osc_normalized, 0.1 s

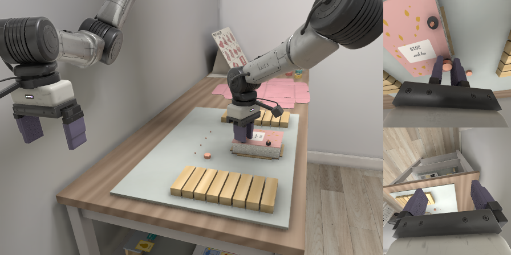R 580 -223 1005, 0 0 -100, 0 -100 0, 94. L 158 52 843, 1 0 -100, 90 -44 0, 20. Base. Camera 949 199 1224, -85 -34 -40, -34 94 -6

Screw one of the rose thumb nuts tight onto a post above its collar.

[0.000, 0.000, 0.000, 0.000, 0.000, 0.000, -1.00, 0.000, 0.000, 0.000, 0.000, 0.000, 0.000, 0.36, 0.000, 0.000, 0.000]
